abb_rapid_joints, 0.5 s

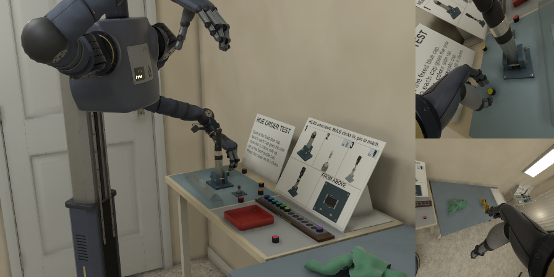R joints 115 67 -72 118 -91 98 -130, 449 -285 604, 0 0 -100, 100 0 0, 96, tips 15 -12 123, 21 106 124, 4 106 125, -13 107 122, -28 104 102. L joints -46 24 40 92 84 -51 -71, 182 521 40, 0 0 -100, -97 23 0, 32, tips 15 -23 124, 24 -70 125, 6 -71 125, -10 -40 66, -21 -40 59. Torso joints 920. Base. Camera 944 -1421 705, -38 89 -25, 92 39 -4
T_ROB_R: MoveAbsJ [114.8,67.1,-72.2,117.8,-91.2,98.0,-130.1], vmax, fine, tool0;
T_ROB_R: g_MoveTo 96.0;
T_ROB_R: Set_thumb [14.9,-12.0,123.1];
T_ROB_R: Set_index [21.1,105.6,124.2];
T_ROB_R: Set_middle [3.9,106.3,125.3];
T_ROB_R: Set_ring [-12.5,106.7,121.6];
T_ROB_R: Set_little [-28.1,104.4,102.2];
T_ROB_L: MoveAbsJ [-46.2,24.2,40.3,91.8,84.2,-50.7,-70.6], vmax, fine, tool0;
T_ROB_L: g_MoveTo 32.4;
T_ROB_L: Set_thumb [15.0,-23.0,124.2];
T_ROB_L: Set_index [23.5,-70.2,125.2];
T_ROB_L: Set_middle [6.1,-70.6,124.7];
T_ROB_L: Set_ring [-9.7,-40.4,65.8];
T_ROB_L: Set_little [-21.5,-39.6,59.2];
Set_torso [920.4];
Set_base [0.0,0.0,0.0];

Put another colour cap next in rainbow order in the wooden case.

T_ROB_L: MoveAbsJ [-44.0,23.9,38.8,88.0,84.5,-50.0,-73.5], vmax, fine, tool0;
T_ROB_L: g_MoveTo 15.7;
T_ROB_L: Set_thumb [15.5,-31.2,123.2];
T_ROB_L: Set_index [23.7,-63.8,124.8];
T_ROB_L: Set_middle [6.1,-65.1,124.3];
T_ROB_L: Set_ring [-9.7,-40.4,65.5];
T_ROB_L: Set_little [-21.2,-39.5,58.6];
